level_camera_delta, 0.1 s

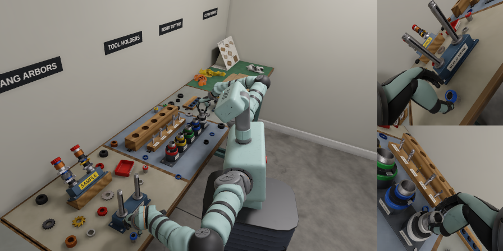R 142 865 1522, 1 100 0, -95 0 30, 26, tips 14 19 105, 20 58 105, 5 58 105. L -165 931 641, 0 100 0, 79 0 -61, 43, tips 13 -11 105, 20 -67 105, 5 -67 105. Base. Camera 1002, 3 55 84, 100 -6 0

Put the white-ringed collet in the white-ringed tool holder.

R498484498500499501502t500500500i500502500m500502500 L500500500t500500500m500500500 B500500500
